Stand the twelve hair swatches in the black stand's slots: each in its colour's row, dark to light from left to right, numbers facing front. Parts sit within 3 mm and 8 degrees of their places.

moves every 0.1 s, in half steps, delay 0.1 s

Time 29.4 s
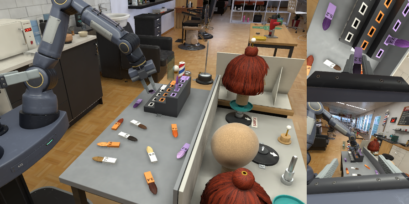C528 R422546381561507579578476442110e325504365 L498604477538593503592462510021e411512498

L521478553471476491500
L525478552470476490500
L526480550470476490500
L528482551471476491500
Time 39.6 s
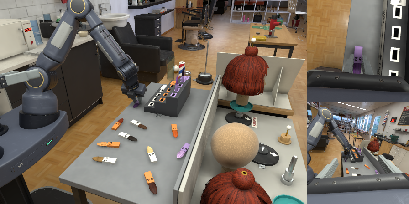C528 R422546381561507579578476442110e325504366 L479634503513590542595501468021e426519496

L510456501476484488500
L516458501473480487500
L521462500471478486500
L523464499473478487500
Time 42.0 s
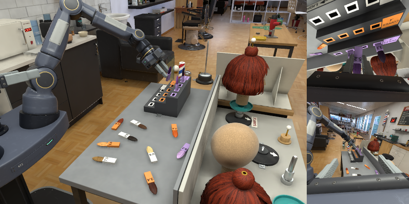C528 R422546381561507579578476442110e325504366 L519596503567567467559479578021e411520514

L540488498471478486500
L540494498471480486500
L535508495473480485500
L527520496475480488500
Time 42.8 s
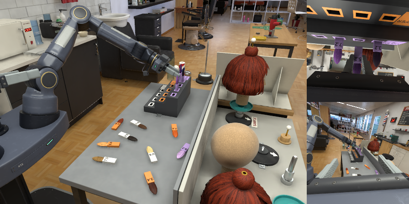C528 R422546381561507579578476442110e325504366 L532597503584544468536500593021e414534529

L496500499
L498512499
L499524497
L497528497
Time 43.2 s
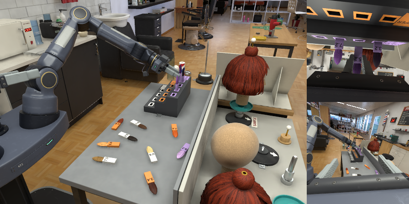C528 R422546381561507579578476442110e325504366 L531598503584544468535500593021e414535529

L496526499
L498522499
L496522499
hold
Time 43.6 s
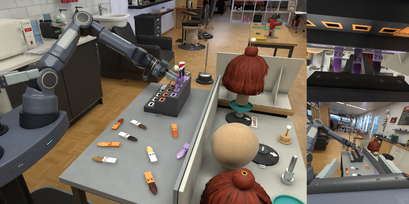C528 R422546381561507579578476442110e325504366 L531604503584544468536500593021e415541534

L496502499
hold
hold
hold
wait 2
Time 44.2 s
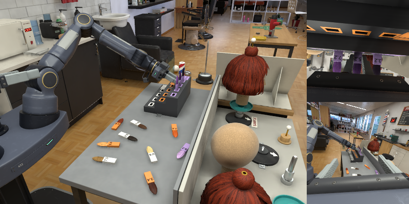C528 R422546381561507579578476442110e325504366 L531606503584544468535500594021e415542535

L497496497
hold
hold
L497496497500500500521
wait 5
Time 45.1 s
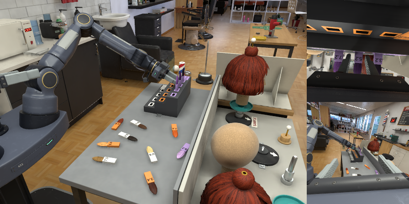C528 R422546381561507579578476442110e325504366 L531606502584544468535500593042e415542535

L488494505504502499500
L472484508511508499500
L457480503519514500500
L450482492527520502500
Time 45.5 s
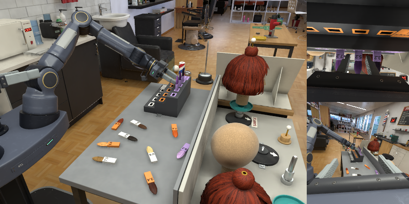C528 R422546381561507579578476442110e325504366 L528604503583545467539495592042e413539534

L450486480531522502500
L456492467531524502500
L464498457531524502500
L472502451531522502500
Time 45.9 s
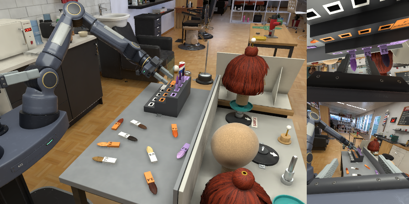C528 R422546381561507579578476442110e325504365 L518602498577554465554476581042e408529527

L477504446529522501500
L480504445529524501500
L484506444531524502500
L488506446531522502500
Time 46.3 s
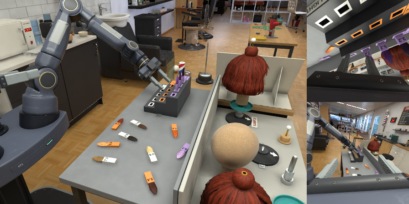C528 R422546381561507579578476442110e325504366 L514603487570562466566460563042e409522519

L489508442531522502500
L491508443531522502500
L493510443531524502500
L495510444531524502500
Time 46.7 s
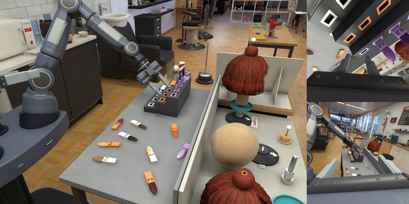C528 R422546381561507579578476442110e325504366 L512605475564571470576449541042e413517508

L497510444531522502500
L498508442531522502500
L498510442531524502500
L499510445531524502500
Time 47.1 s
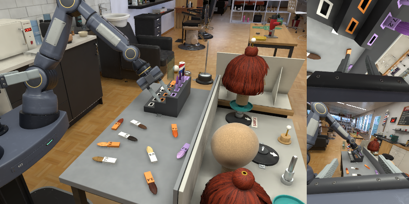C528 R422546381561507579578476442110e325504366 L512608463558578476581443515042e418514495

L503510446530522499500
L503510444530522499500
L503510444531522502500
L505510445531524502500
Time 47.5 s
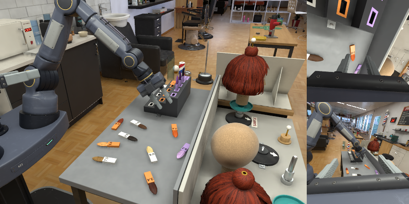C528 R422546381561507579578476442110e325504366 L513611451555582485582443488042e422513481

L505512445529524501500
L507514446531522502500
L507514446531522502500
L509512446531522502500
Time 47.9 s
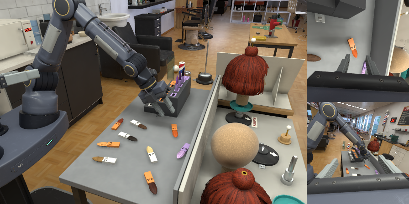C528 R422546381561507579578476442110e325504366 L515614440552585495578451462042e426515466

L510512449529522501500
L512514449530524499500
L513516447532524500500
L514514450531522502500
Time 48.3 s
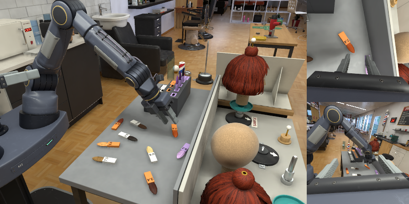C528 R422546381561507579578476442110e325504366 L517617428551586506570462439042e429519452

L516514451529522501500
L518516451529524501500e513540441
L521518454529524501500
L523520455531524502500
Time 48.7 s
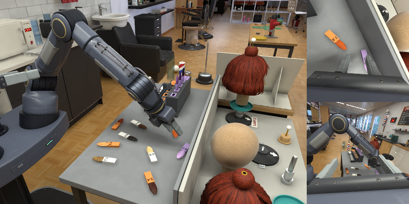C528 R422546381561507579578476442110e325504366 L521620418552584516558479421042e432527440

L525522462530522499500
L523526474530522499500
L517522487523516501500
hold
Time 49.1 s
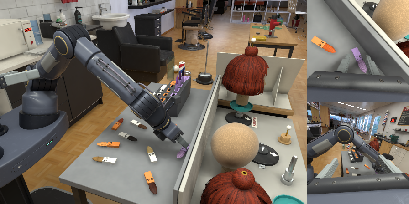C528 R422546380561507579578476442110e325504366 L526626410555579526544498410042e436537430

L499500502501502498500
hold
L499498502500500500500
hold
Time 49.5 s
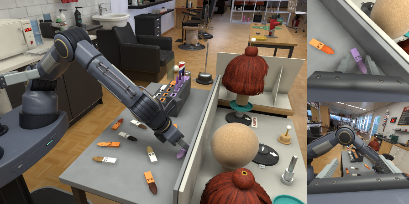C528 R422546381561507579578476442110e325504366 L527626410556579526543500410042e436539429

hold
L503516503
L506532506
L506532506500498500500
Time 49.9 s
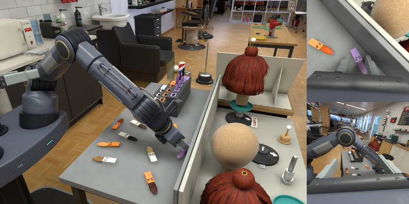C528 R422546380561507579578476442110e325504366 L527629410555579527543500410042e437540428

L504520506
L501508503
L499502502
hold
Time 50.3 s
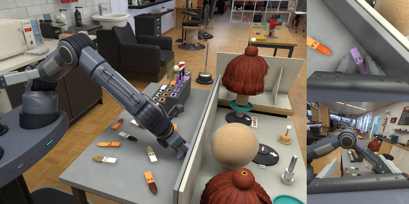C528 R422546380561507579578476442110e325504366 L529633411555579527544500410042e439544427

L497498501500500500460
L499498502500500500460
L499498502500500500460
L497500501500500500467
hold
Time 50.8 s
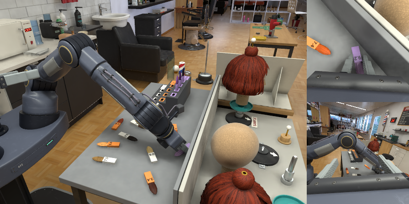C528 R422546380561507579578476442110e325504366 L529633411555579527544500410020e439544427

hold
hold
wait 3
L499480504492494499500
L498464508484486499500
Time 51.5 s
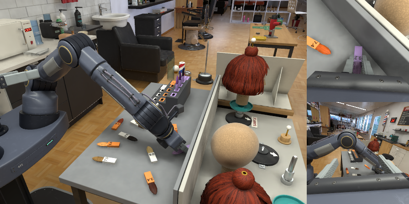C528 R422546380561507579578476442110e325504366 L528633411555579527544500410021e439544427

L497456516477480499500
L495462523473474500500
L495464530471472499500
L494468532471474499500
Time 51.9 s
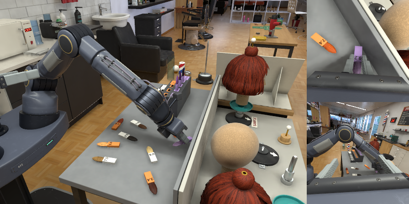C528 R422546380561507579578476442110e325504366 L528625415552583521558484420021e438537433

L493472534471474499500
L493472534471472499500
L493474535471474499500
L492474537471474499500
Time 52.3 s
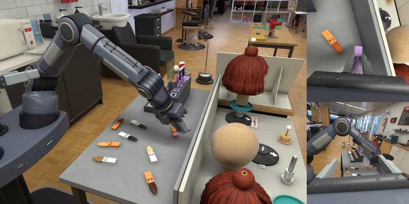C528 R422546381561507579578476442110e325504366 L527619421549586513572469438021e437530442

L492476537471472499500
L493476535471472499500
L492476537471474499500
L492476537472474497500
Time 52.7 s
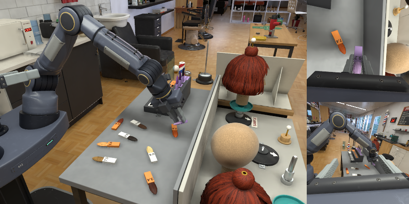C528 R422546381561507579578476442110e325504366 L525614429548588504582457462021e434524451

L492478539472474497500
L493478540471472499500
L493478540471474499500
L493480535471474499500
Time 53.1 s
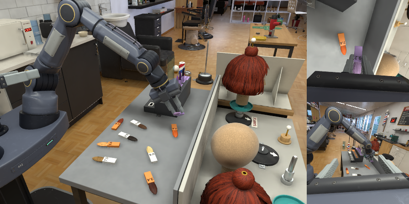C528 R422546381561507579578476442110e325504366 L524609437549587495586450489021e431519461

L492480537471474499500
L493480540471474499500
L492480539471472499500
L492480537471474499500
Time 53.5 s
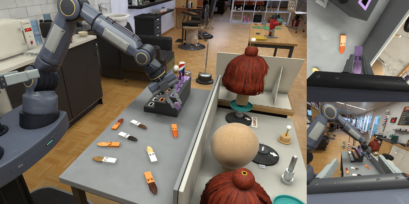C528 R422546381561507579578476442110e325504366 L523605445552584486585450517021e428516471

L494480538471474499500
L493482540471474499500
L493482540471474499500
L493482542471472499500
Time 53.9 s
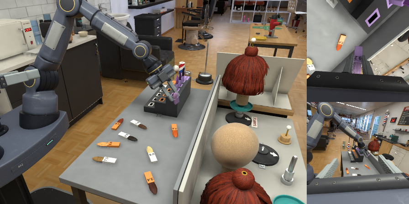C528 R422546381561507579578476442110e325504366 L522602454556580479579456543021e424514480

L492482539471474499500
L493482540472474497500
L493484540473474498500
L493486540471474499500
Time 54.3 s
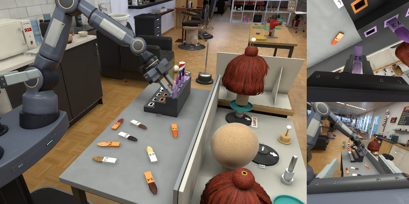C528 R422546381561507579578476442110e325504366 L521598462562574474567467566021e420513489

L493488540471474499500
L497486543471472499500
L495492541471474499500
L499496542472474497500
